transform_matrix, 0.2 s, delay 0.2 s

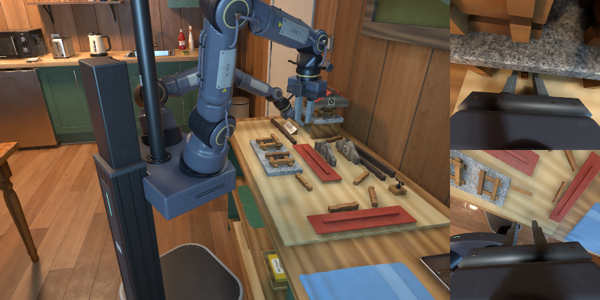R 320 -330 283, 0 0 -100, 0 -100 0, 29. L 802 41 36, 62 -32 -72, -46 -89 0, 32. Base. Camera -418 -873 610, 55 71 -44, 78 -62 -1
right matrix: 1.000 0.001 0.002 0.320 0.001 -1.000 0.003 -0.330 0.002 -0.003 -1.000 0.283; gripper: 0.029
left matrix: 0.639 -0.459 0.618 0.802 -0.332 -0.889 -0.316 0.041 0.694 -0.003 -0.720 0.036; gripper: 0.032
base: 0.000 0.000 0.000

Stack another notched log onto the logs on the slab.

right matrix: 1.000 0.003 0.002 0.320 0.003 -1.000 0.002 -0.330 0.002 -0.002 -1.000 0.283
left matrix: 0.638 -0.458 0.619 0.802 -0.332 -0.889 -0.316 0.041 0.695 -0.004 -0.719 0.036; gripper: 0.000
